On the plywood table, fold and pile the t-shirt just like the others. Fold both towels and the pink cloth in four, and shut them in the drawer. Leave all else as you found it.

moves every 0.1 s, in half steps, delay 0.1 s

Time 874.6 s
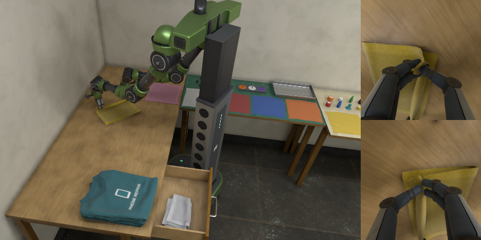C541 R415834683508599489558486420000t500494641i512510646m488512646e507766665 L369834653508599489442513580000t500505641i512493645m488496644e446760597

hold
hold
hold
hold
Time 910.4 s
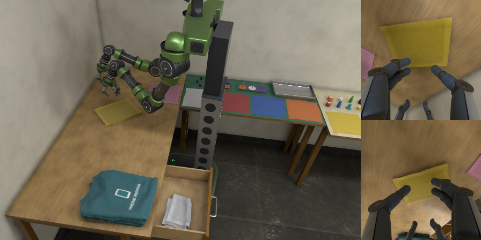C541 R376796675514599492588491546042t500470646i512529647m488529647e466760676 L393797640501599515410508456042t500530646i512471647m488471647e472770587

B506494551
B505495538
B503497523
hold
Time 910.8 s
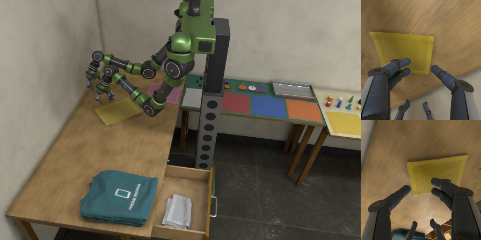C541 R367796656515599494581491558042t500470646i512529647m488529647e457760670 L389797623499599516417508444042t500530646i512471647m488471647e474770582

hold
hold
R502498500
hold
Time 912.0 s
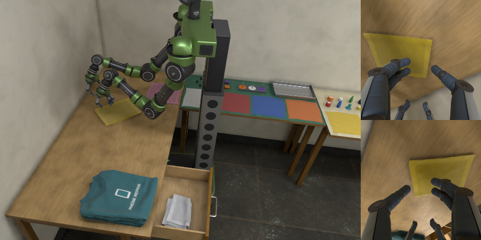C541 R367804655515599494581492558042t500470646i512529647m488529647e457768670 L389805623499599515418508444042t500530646i512471647m488471647e474778582

R502554500e498554500 L502556498e498554500
R502552500e498554500 L502552500e498554500
R502548500e496552501 L502548500e496554503
R502534500e494546499 L502534500e495546503
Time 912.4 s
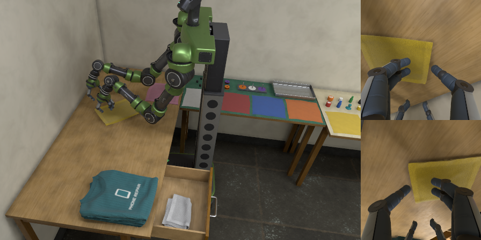C541 R367814655515599494581492558042t500470646i512529647m488529647e457778670 L389814622499599515418508444042t500530646i512471647m488471647e474787582

L502518500
hold
hold
hold
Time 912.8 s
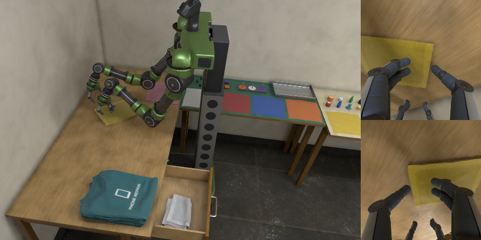C541 R367817655515599493581492558042t500470646i512529647m488529647e457781670 L389817623499599515418508444042t500530646i512471647m488471647e474791582

R502506498 L502506498
R499512496502500500500 L497510496
R497518495 L495518495502500498500
R496520493502500498500 L495520495
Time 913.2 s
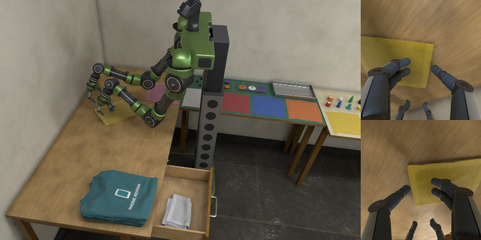C541 R367818655515599494581491558042t500470646i512529647m488529647e457781669 L389818622499599515418508444042t500530646i512471647m488471647e474791582

R494524493502500498500 L495524495501500496500
R494528491504500497500 L495528495501502496500
R496532493504500497500 L495532495503502495500
R496534493504500497500 L495534495
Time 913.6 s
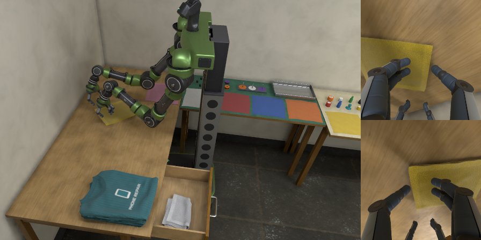C541 R366822654516599495581490558042t500470646i512529647m488529647e456780669 L388822622501599516418510444042t500530646i512471647m488471647e473791581

R496534493504500497500 L495534495504500497500
R496534493504500497500 L495534495504500497500
R497534495504500497500 L497534496501500496500
R499534496 L499534496501500496500
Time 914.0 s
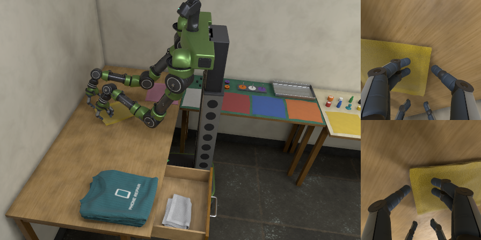C541 R365828652519598497580487558042t500470646i512529647m488529647e455779668 L386828621504598518418513445042t500530646i512471647m488471647e473791580

R500534498504500499500 L500534498
R502534498 L502532498502502498500
R502530498 L502530500
R502526500 L502526500
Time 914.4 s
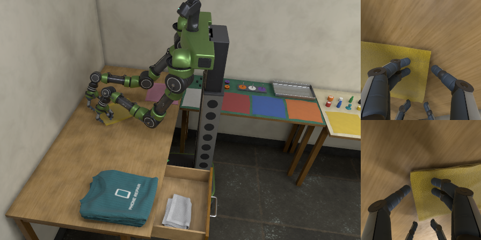C541 R364833652519598499580485558042t500470646i512529647m488529647e454779667 L386833621506598518418515445042t500530646i512471647m488471647e473791580

R502522500 L502524500
R502518500 L502518500
R502512500 L502512498
hold
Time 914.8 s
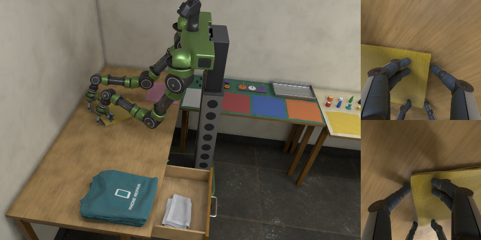C541 R364837652519598499580485558041t500470646i512529647m488529647e454779667 L386837621506598518417515446042t500530645i512471647m488471647e473791580

Rt500499500 Lt500501500
Ri500500499
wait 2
R505504503502500498500t500502500i500498500m500497499 L504504501t500499500i500502499m500502499
R507504503501500496500t500509498i500492499m500491498 L507504503502500498500t500494499i500506499m500506499
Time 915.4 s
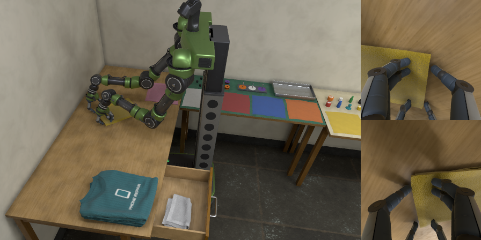C541 R364838652519598499580485558041t500471645i512529646m488528647e454779667 L386838621505598518417515446041t500529645i512471647m488472647e473791580

R509506504503498495500t500518495i500486497m500485496 L509506504503500495500t500486496i500511497m500511497
R509504504503498495500t500523491i500481494m500481494 L511504504t500478492i500518495m500517495
R509502504503498495500t500519493i500482495m500484495 L509502502503500495500t500479492i500518495m500517495
R509500504503500495500t500512496i500486497m500488497 L509500502503500495500t500485495i500515496m500514496
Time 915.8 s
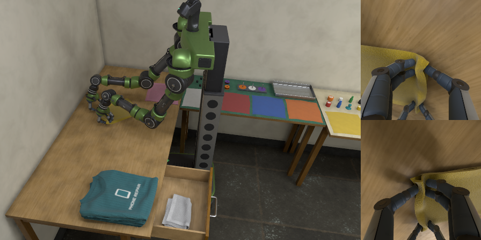C541 R365838653521598500580483558003t500492638i512514642m488511642e454779667 L387838622507598520418517446007t500510639i512486643m488486643e473791580

R509500504503500495500i500490498 L509502502503500495500t500495500i500507499m500507499
R509502504503500495500t500508498i500490498m500491498 L509502502503500493500t500495499i500506499m500507499
R507502505505498493500t500509497 L509502502505502493500t500491497i500509498m500509498
R507502505505498493500t500511496i500490497m500490497 L507502503505502493500t500488495i500511496m500512496
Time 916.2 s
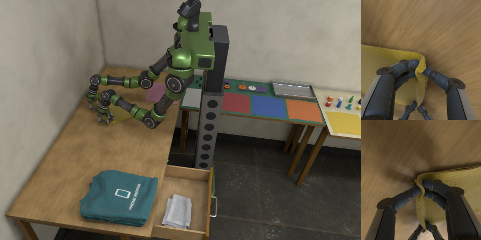C541 R366838653524597502579479558001t500492640i512510643m488510644e453778667 L388838622511597522418521446003t500509640i512489643m488489643e473791580

R507504505505500493500t500512495i500489496m500488496 L507504503505502495500i500511496
R507504505503500495500t500513495 L507504503503500495500t500488495i500511496m500512496
Rt500512495 Li500511496
Rt500511495i500490496 Lt500487495
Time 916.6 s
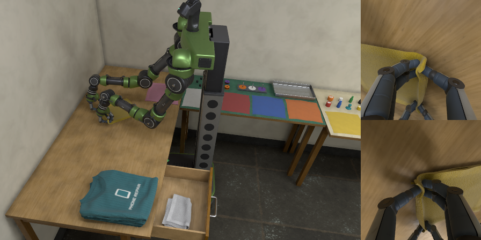C541 R367838654527596504578476558000t500492641i512510644m488510645e452777667 L389838622513596524419524447001t500508641i512490644m488490644e472791579

Rt500510496i500491497m500490496 Lt500487494i500512495
Rt500511495i500489496m500488495 Lm500512495
Rt500513494i500488495m500487494 Lt500486494m500513495
Rt500514493i500487495m500486494
hold
Li500513495
Lt500486493
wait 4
R505498505 L507498503
R507492507496500503500 L509492504500500502500
R512484508495502505500 L511486506
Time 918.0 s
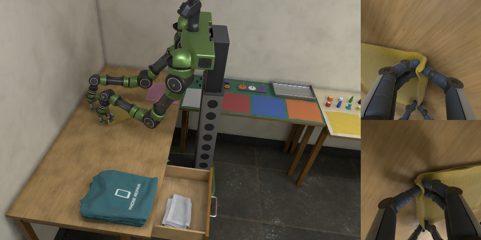C541 R367838654527596504578475558000t500492641i512509644m488510645e452777667 L389838623513596524419524447001t500508641i512490644m488490644e472791579

R512480510495502505500t500515493 L513480505501500504500m500514494
R514474509493502506500 L516476507499500504500t500488494i500512495m500512495
R516474509493502506500i500487494m500486494 L516474509499500504500t500493498i500507498m500507498
R517472511493502506500 L518474511499500504500t500497500i500504499m500504499
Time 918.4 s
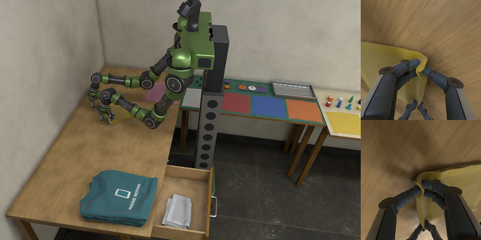C541 R369834655524597500579480558000t500493642i512509645m488510645e456781668 L391835624511597524418523447001t500508642i512490645m488490645e474792579

R521474512493502506500 L519472513501498504500
R522472516493502506500t500513494i500488495m500487495 L523472514501498506500m500505498
R526472517493502506500t500507497i500493497m500491497 L524470516t500495498i500505498m500506498
R528472519491502506500t500503499i500496499m500495498 L528472517499500506500
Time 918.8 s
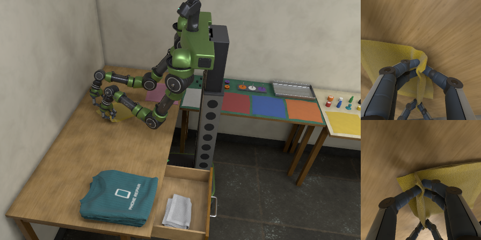C541 R372830658521598496580485558000t500492642i512509645m488510645e461784670 L394830626508597524418520446002t500509643i512490645m488490645e477793580

R530472518491502508500t500504499 L530474518
R533474522491502508500m500494498 L535474520499500506500
R535476521491502508500 L535474521
R538476525491502506500t500506498i500494498m500493498 L537476523499498506500
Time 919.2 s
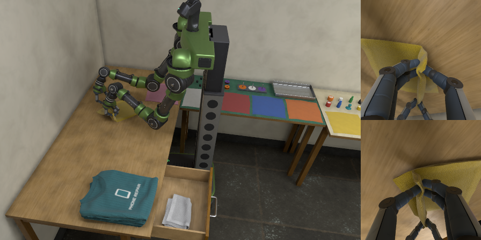C541 R377826661516598491582492557001t500492643i512510645m488510646e467788672 L399826630505597524417517446002t500509643i512490645m488490645e480794580

R538480525491502506500t500505498i500495498 L537480523
R528484519 L528486517501500504500
Ri500494498 L516492509
hold
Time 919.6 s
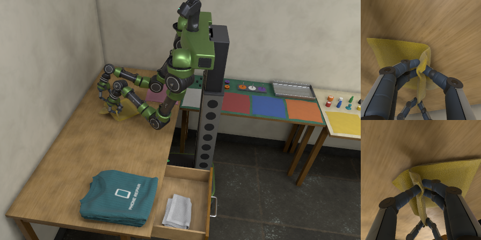C541 R382824664513598487582496557001t500492643i512510645m488509646e472791674 L403824633503597523417515446002t500509643i512490645m488490645e482794580

Rt500506498
hold
hold
R497500495502500500500 L497500495
R490504492504500499500m500493497 L492502491
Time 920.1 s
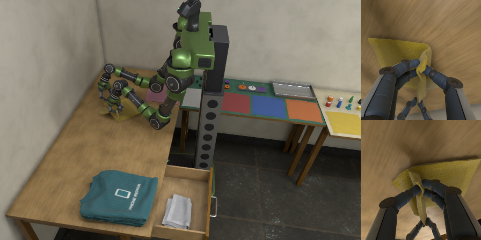C541 R382824664514598487582496557001t500492643i512510646m488510646e472790674 L403824633503597524417516446002t500509643i512490645m488490645e482794580

R483506485505498497500 L483506485500500498500
R478508482505498495500 L478510482499500496500
R476512480505498495500 L473512479501500496500
R473514479507498494500 L471516479501500496500
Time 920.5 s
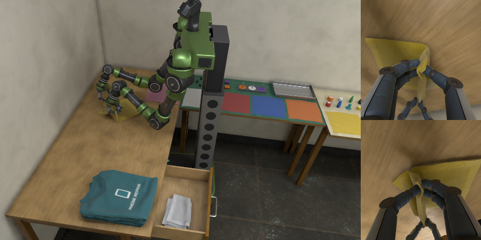C541 R379825663515598489582494557001t500492643i512510646m488510646e469789673 L401825631504597523417516446002t500509643i512490645m488490645e481794580

R471518479509498494500 L471518477501500496500
R471518477509498494500 L471520475501500494500
R471522477509498494500 L471524477501502494500
R471524477509498494500 L471526477501502494500
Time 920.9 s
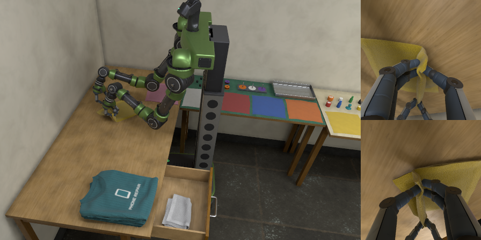C541 R374828659519598494581487558001t500492643i512510646m488510646e462785671 L396828627507597524418520446002t500509643i512490645m488490645e477793580

R473526479509498494500 L475528478
R478526480509498494500 L478528480499500496500
R480524482507498494500 L480528484499500496500
R482524483507498494500 L483526485499500496500
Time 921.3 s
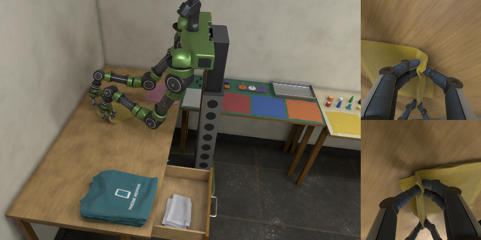C541 R370832656523597499579481558001t500492643i512510646m488510646e457781669 L391833624511597524418522447002t500509643i512490645m488490645e474792580

R485520487 L485524487
R487516488504500499500t500505499i500495498 L490520490502500498500
R494506491497500507500t500503499i500496498m500495498 L494514493
R497498495493502516500t500502500i500497499m500496499
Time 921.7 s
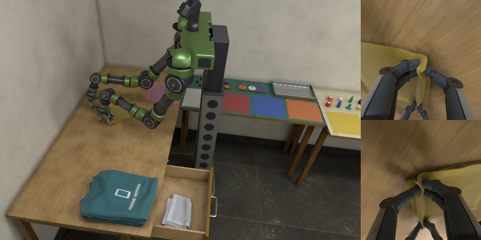C541 R367836654525597502579478558001t500492643i512510646m488510646e454778667 L389837622513596524419524447002t500509643i512490645m488490645e472791579

R499494496489502518500t500500501i500498499m500498499
R497496496491502516500t500495502i500502500m500502500 Lt500493497i500506498
R497498495492502510500t500491502i500506501m500506500 Lt500491496i500508497m500508497
R495500495495502507500t500493501i500505500m500505500 Lt500489495i500510497m500510496
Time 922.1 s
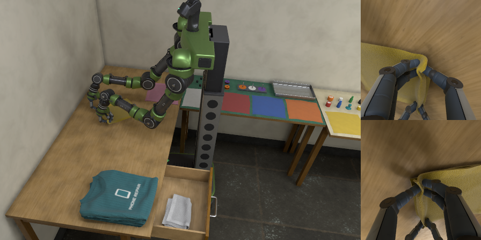C541 R366835653517599497581488558005t500489645i512512646m488511647e458782668 L389837622513596524419524447002t500509643i512490645m488490645e472791579

R495500495497502505500t500492500i500507500m500508500 Lt500487494i500511496m500512495
R495500495497500505500t500496500i500503500m500504500 Lt500485492i500513494m500513494
R495498495497500505500t500494500i500507500m500506500 Lt500482490i500515493m500515493
R495500495i500504500
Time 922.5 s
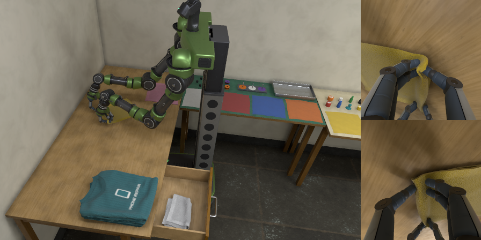C541 R365836652514599495581492558020t500480645i512518646m488518647e458782668 L388837622513596524419524447000t500508643i512491645m488491645e472791579

R495500495498500502500t500494500i500507500m500506500 Lt500483491
R494500493498500502500t500496500i500504500m500504500
R494498493t500494500i500506500m500506500
R494498493498500502500t500496500i500504500m500504500
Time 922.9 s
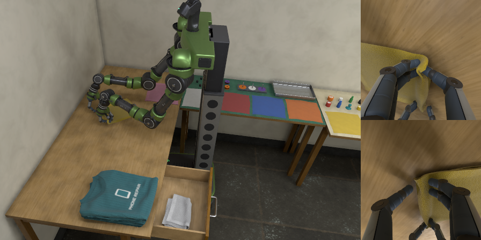C541 R364836651512599494581494558033t500474646i512524646m488524647e458782668 L388837622513596524419524447000t500508642i512491645m488491645e472791579

R495498495t500494500i500506500m500506500
R495500495498500502500t500497500i500504500m500504500
R495500495t500494500i500506500m500506500
R495500495t500497500i500504500m500504500
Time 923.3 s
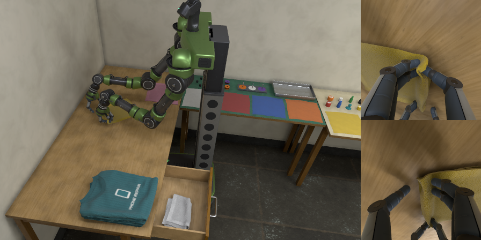C541 R363836650511599493582495558044t500469646i512530647m488530647e457781668 L388837622513596524419524447000t500508642i512491645m488491645e472791579

R494500493t500494500i500506500m500506500
R495500495498500502500
hold
R500498498
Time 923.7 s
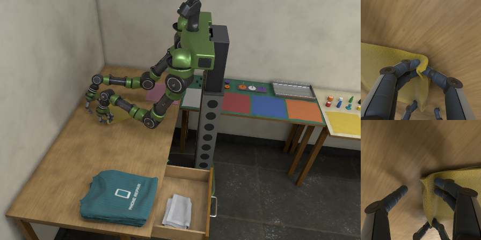C541 R362836650511599492582495558055t500463646i512535646m488535647e456781668 L388837622513596524419524447000t500508642i512491645m488491645e472791579

hold
hold
R504496501
R509494502
R513492503
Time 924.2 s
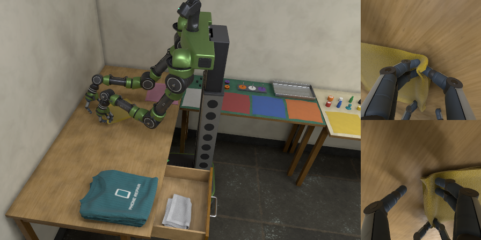C541 R362836650510599492582496558057t500462646i512536646m488536647e457781668 L388837622513596524419524447000t500508642i512491645m488491645e472791579

R515492505
R518494507502500498500
R520498508503500495500
R520502508505500493500
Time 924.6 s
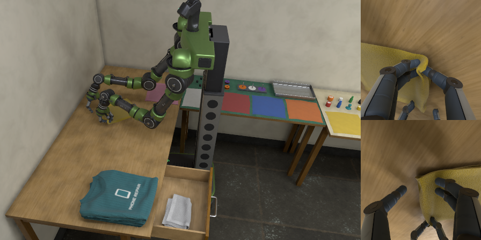C541 R364835651511599493582495558057t500462646i512536646m488536647e459783668 L388837622513596524419524447000t500508642i512491645m488491645e472791579

R518504507505500493500
R513508503505500495500
R508510500
R504512499
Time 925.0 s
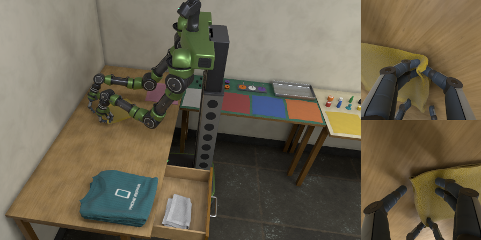C541 R366836652514599495581491557057t500462646i512536646m488536647e459783668 L388837622513596524419524447000t500508642i512491645m488491645e472791579

R502512500
R502508502t500504500i500497500m500497500
R505504503500500498500t500503500
R507504503t500505499i500496499m500496499
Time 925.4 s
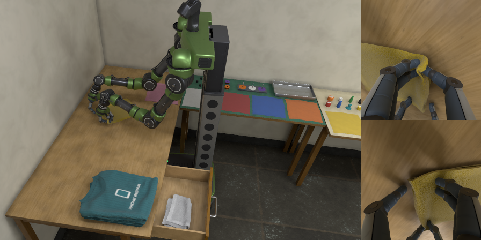C541 R366838652514599495581491557054t500464646i512536646m488535647e459783668 L389837622513596524419524447000t500508642i512491645m488491645e472791579

R509504504t500513497i500490498m500490498
R509502504502498498500t500520495i500484497m500485497
R509502504t500520495i500483497m500484497
R507500503t500518495i500483497m500484497
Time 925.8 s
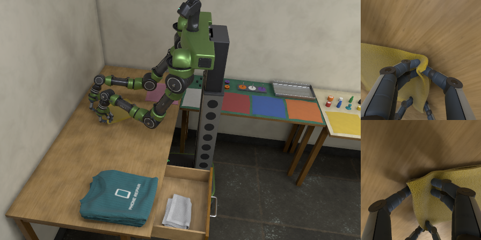C541 R368838653516599496581490558023t500482641i512523644m488522644e460783668 L389837622513596524419524447000t500508642i512491645m488491645e472791579

R507500503t500509498m500490498
R507500503t500502501i500495500m500495500
R507500503502500498500t500498502i500498501m500499501
R507500503t500496503i500501502m500501502
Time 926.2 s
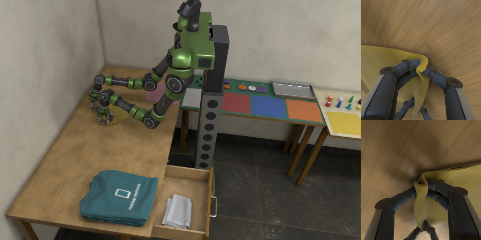C541 R368838653516599496581489558009t500488641i512514643m488514644e460784668 L388837622513596524419524447000t500508642i512491645m488491645e472791579

R507500505t500493503i500504502m500504502
R509500504502500498500t500491503i500507503m500507502
R509502504t500495503i500505503m500504502
R509502504502500498500i500504502
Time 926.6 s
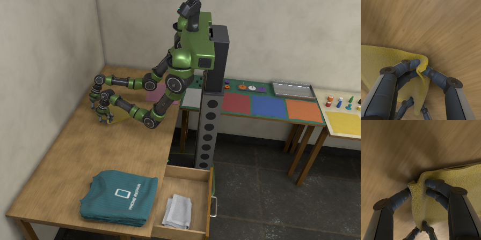C541 R369838654517598497581488558021t500479645i512517645m488519646e460784669 L388837622513596524419524447000t500508642i512491645m488491645e472791579

R509502502502500498500t500505499i500499500m500497500
R509504504503500495500t500514495i500492498m500490497
R509504504t500521491i500486495m500484494
R507502503503500495500t500519491i500485495m500484494
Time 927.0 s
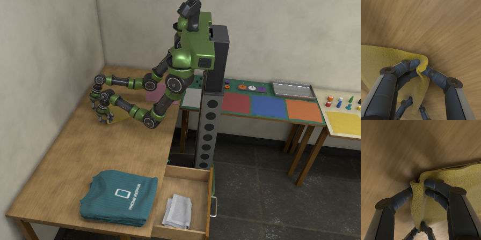C541 R370838654519598498580485558005t500490642i512513644m488512644e460784669 L389837622513596524419524447000t500508642i512491645m488491645e472791579

R507502503i500487496
R504500501t500511496i500489497m500490497
Rt500509496i500491497m500491497
Rt500508497i500492498m500493498
Rt500510496i500491497m500491497
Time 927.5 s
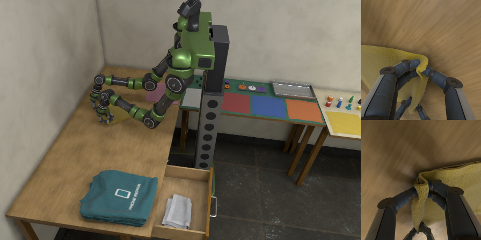C541 R371838655520598499580484558002t500491642i512511645m488510645e460783668 L388837622513596524419524447000t500508642i512491645m488491645e472791579

Rt500513495i500489496m500489496
Rt500515493i500487495m500488495
Rt500516492i500486494m500486494
Ri500485494
Rt500516492
hold
Rm500486494
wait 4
R504496501 L504494501
R507490503498500502500 L507488503498500502500
R509484504496500503500 L509482506
R511478506495500503500t500514493i500487495m500488495 L512478508499500504500t500488495i500510496m500510496
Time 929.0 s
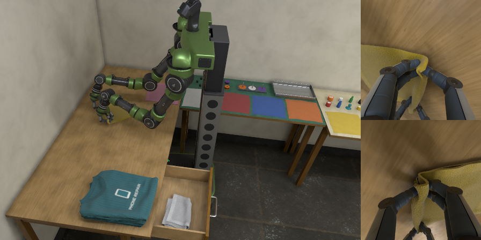C541 R371837655520598499580485558001t500491642i512510645m488509645e461784669 L389836622512596524418523447000t500508642i512491645m488491645e473791579

R514474507493502504500t500509497i500492497m500492497 L514474509t500494498i500506498m500506498
R514474509493502506500t500505499i500495499m500496499 L518474509501500504500t500495498i500505498m500505498
R517474511493502506500m500495498 L520474510501500504500i500505498
R518474511495502505500i500494498 L521474512501498506500t500494498
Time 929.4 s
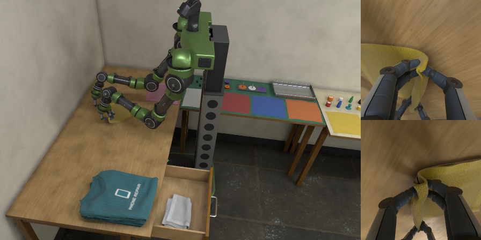C541 R373834656517598495581489558003t500490643i512511646m488510646e463786670 L391833624510597524418522447001t500509643i512490645m488491645e474792579

R521472514495502503500t500506498m500494498 L524474516
R523472514493502506500 L526474517499498504500
R526472517493502506500 L530474518499500504500
R528474519493500506500t500507497i500493497 L533474520499500506500i500506498m500506498
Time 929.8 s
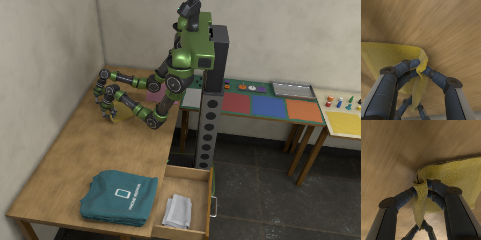C541 R376829659514599491582493557003t500490644i512511646m488510646e468789672 L395828627507597524418519446001t500508643i512490645m488491645e477793580

R529474521493500506500m500493497 L535474521
R531476522491502506500 L537476523501500506500
R533476524491502506500i500493498 L540478525
R537478523491502506500 L542480526499498506500
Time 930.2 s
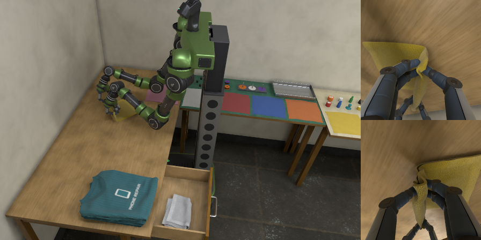C541 R381825662511599486582499557003t500490644i512511646m488510646e473791673 L401824630504597524417517446001t500509643i512490645m488491646e481794580

R538480525493502506500 L544482528t500493497
R537484523493502506500 L544484528499498506500
R528488517 L533490520
R516492509
